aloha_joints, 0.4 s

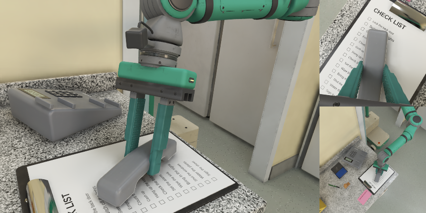R joints 23 87 93 70 105 72 -31, 507 -666 27, 19 -25 -95, -90 -42 -7, 39. Camera 811 -843 283, -76 52 -39, 54 84 6
[0.410, 1.513, 1.622, 1.230, 1.831, 1.264, -0.538, 0.31]

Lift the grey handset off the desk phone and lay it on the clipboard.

[0.410, 1.512, 1.624, 1.234, 1.833, 1.262, -0.543, 0.52]
